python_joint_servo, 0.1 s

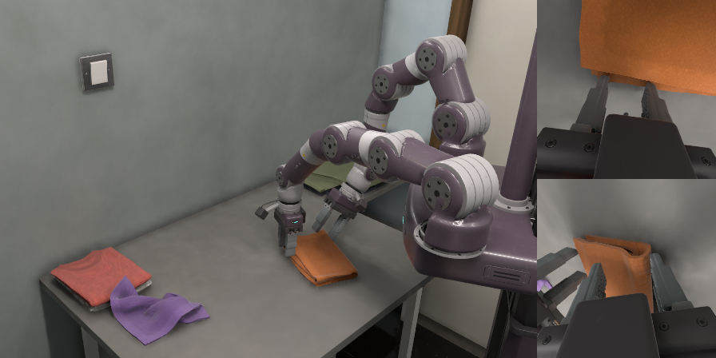R joints 36 32 80 63 97 34 -82, 379 -269 821, 43 37 -83, -63 -54 -56, 55. L joints -41 90 -2 48 0 44 -101, 465 -164 810, 1 0 -100, -61 79 -1, 42. Torso joints 808. Base. Camera 123 1152 1667, 26 -86 -43, -95 -30 2
right.servo_j([0.626, 0.556, 1.403, 1.102, 1.691, 0.585, -1.429])
right.gripper.move(0.055)
left.servo_j([-0.719, 1.567, -0.037, 0.835, -0.003, 0.765, -1.767])
left.gripper.move(0.042)
torso.move(0.808)
base.move(0.000, 0.000, 0.000)

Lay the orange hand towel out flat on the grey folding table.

left.servo_j([-0.719, 1.592, -0.041, 0.812, -0.004, 0.767, -1.766])
